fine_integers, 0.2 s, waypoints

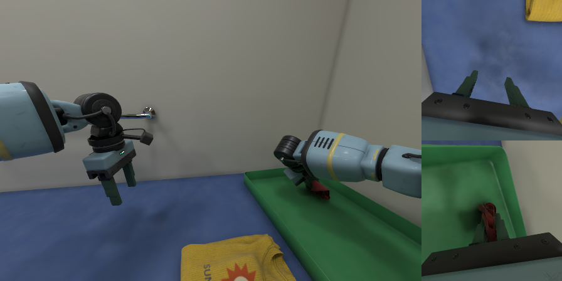R 695 -464 44, 8 -68 -73, -9 -74 67, 16. L 626 163 130, 2 -8 -100, -99 17 -4, 60. Base. Head -8 18. Camera 266 -13 374, 94 -13 -31, -14 -99 0
69489,-46434,4409,23954,-698,1362,1617,62552,16294,12988,20046,-23738,1165,6021,0,0,0,-1398,3146

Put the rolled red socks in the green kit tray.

69538,-45424,4003,23885,-645,1244,1075,62549,16300,12987,20046,-23738,1166,6021,-2,-10,-1,-1397,3151
